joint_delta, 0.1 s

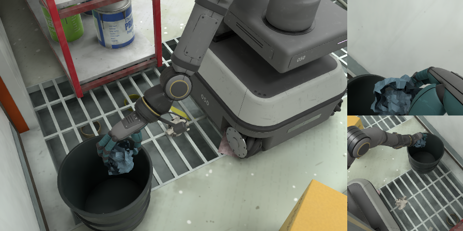R joints 78 56 3 89 34 -23 -21, 183 -583 282, 5 -29 -95, -6 -95 29, 62, tips 13 0 104, 18 75 105, 4 75 105. Torso joints 26. Camera 621 -679 939, -56 31 -77, 48 88 0

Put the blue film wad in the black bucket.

R401632287297703711424486t501510500i500491500m500499500
